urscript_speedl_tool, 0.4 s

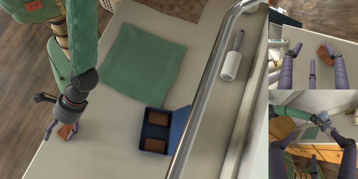R -483 506 242, 98 18 0, 2 -10 -99, 102. L -265 741 118, -49 72 -48, -35 35 87, 72. Camera 802, -2 94 34, 100 2 0

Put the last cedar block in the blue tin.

speedl(in_tool([0.000, 0.000, 0.000, 0.00, 0.00, 0.00]), a=5) # right
rq_move(0) # right
speedl(in_tool([-0.033, 0.016, 0.037, 0.01, 0.01, -0.02]), a=5) # left
rq_move(76) # left
